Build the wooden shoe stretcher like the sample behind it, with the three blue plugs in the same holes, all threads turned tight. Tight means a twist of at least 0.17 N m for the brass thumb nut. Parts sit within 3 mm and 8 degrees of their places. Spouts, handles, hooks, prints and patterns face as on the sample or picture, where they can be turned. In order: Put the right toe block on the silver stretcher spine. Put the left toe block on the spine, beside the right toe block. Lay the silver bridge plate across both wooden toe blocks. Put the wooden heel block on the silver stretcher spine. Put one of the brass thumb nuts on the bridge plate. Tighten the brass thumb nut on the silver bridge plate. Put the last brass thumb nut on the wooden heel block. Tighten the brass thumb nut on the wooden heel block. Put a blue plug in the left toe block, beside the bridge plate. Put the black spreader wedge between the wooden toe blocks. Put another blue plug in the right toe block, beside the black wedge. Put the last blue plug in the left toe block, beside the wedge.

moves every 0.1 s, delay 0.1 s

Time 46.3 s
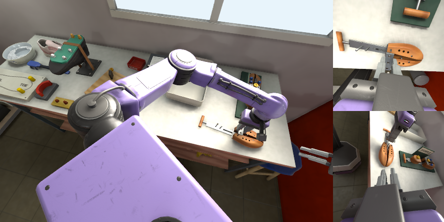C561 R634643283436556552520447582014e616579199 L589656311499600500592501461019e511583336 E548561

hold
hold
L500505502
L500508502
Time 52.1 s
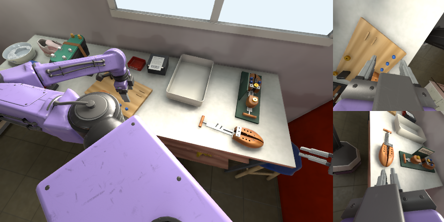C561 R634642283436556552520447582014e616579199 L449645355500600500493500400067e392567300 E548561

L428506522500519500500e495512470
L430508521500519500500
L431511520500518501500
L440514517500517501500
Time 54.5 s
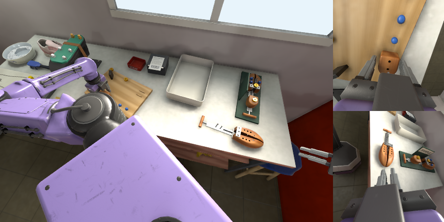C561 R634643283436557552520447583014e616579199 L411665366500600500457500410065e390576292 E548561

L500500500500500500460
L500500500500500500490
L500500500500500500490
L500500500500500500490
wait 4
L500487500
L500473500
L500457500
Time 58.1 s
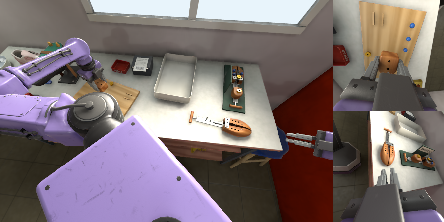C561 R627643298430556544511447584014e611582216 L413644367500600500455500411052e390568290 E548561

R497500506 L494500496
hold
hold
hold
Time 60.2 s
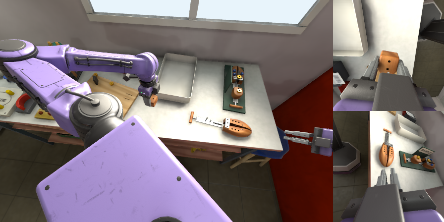C561 R626643300430557543510447584014e610583219 L484642343499600500464500407052e404566327 E548561

L572504476
L572505477500498499500
L572505477500498500500
L572506477500498500500
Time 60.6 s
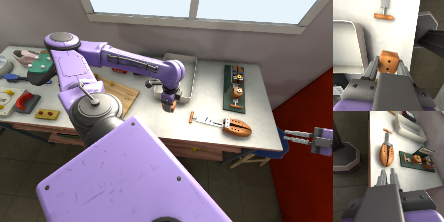C561 R626643300430557543510447584014e610583219 L506643335500600500466500406052e425574346 E548561

L571507476500498499500
L571509477501498499500e580516515
L571510477501497499500e579517507
L569512478
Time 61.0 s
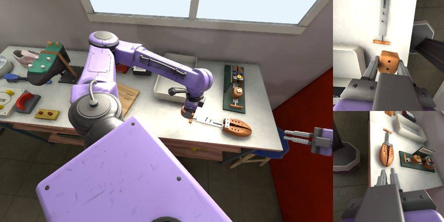C561 R626643300430557543510447584014e610583219 L529645328499600500468499405052e450579355 E548561

L566514479500498499500
L554516483500498499500
L539517488500498499500
L522513493e520510494
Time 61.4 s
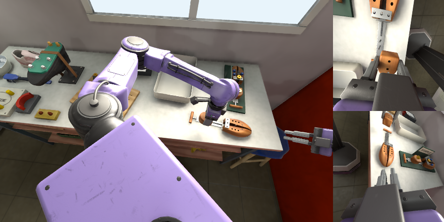C561 R626643300430557543510447584014e610583219 L550650321499600500470500404052e474583354 E548561

hold
hold
hold
hold
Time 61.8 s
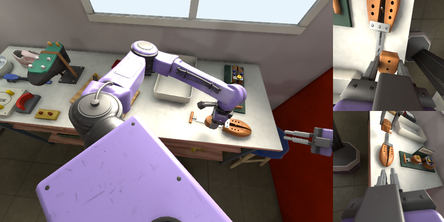C561 R626643300430557543510447584014e610583220 L555653319500600500472500404052e479586353 E548561

hold
L500501512
L500502523500499500500
L500505530
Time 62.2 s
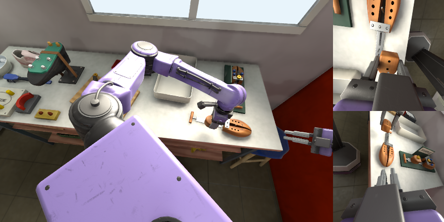C561 R626643300430556543510447584014e610583220 L555653320500600500472500404052e479586353 E548561

L500507529
L499508520
L500508511
L500507504
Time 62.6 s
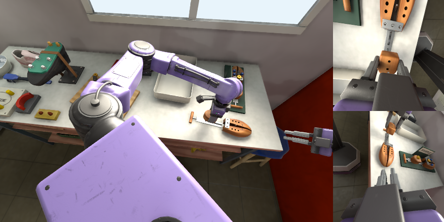C561 R626643300430557543510447584014e610583219 L556655329500600500473500404052e476586353 E548561

L500506501
L500506500
L500505500
hold
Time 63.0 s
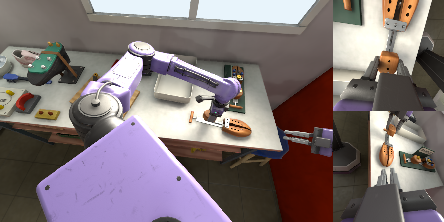C561 R626643300430556543510447584014e610583220 L556657330500600500473500404052e476587353 E548561

L500502500
Le499504499
hold
hold
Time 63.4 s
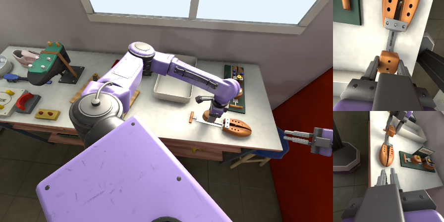C561 R626643300430556543510447584014e610583220 L555658330500600500473500404052e476587353 E548561

hold
hold
L500507500
L500516500
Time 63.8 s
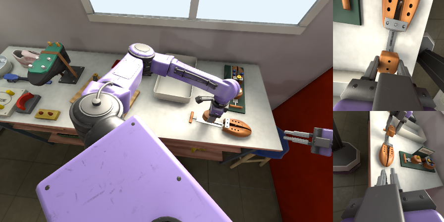C561 R626643300430556543510447584014e610583220 L555659330500600500473500404052e476588353 E548561

L499524500
L500526500
L500523500
L500518500e501510497
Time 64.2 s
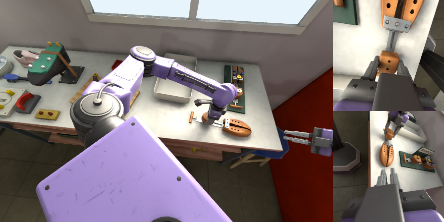C561 R626643300430556543510447584014e610583220 L555666330500600500473500404052e477591352 E548561

hold
L500505500
hold
hold
L500502500500500500510
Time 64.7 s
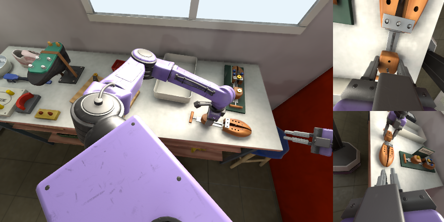C561 R626643300430556543510447584014e610583220 L556669330500600500473500404052e477593351 E548561

hold
L500499500
L500492500
L499484500
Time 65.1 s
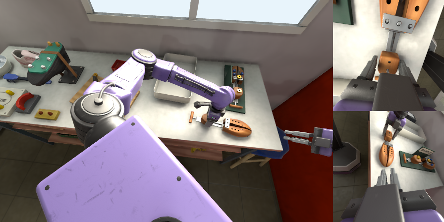C561 R626643300430556543510447584014e610583219 L555669330500600500473500404062e477593351 E548561

L499475500
L497470501e494487505
L486467507500497500500e482485507
L470468512500493500500e466483509
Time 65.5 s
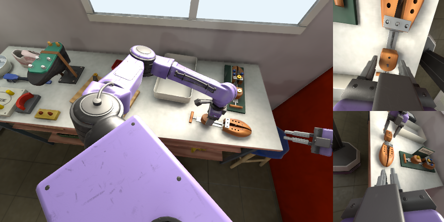C561 R626643300430556543510447584014e610583220 L555663330500600500473500404062e476589352 E548561

L453473520500489500500e449481509
L441479525500486500500e436481506
L435485528500484500500e431484500
L432489529500483501475
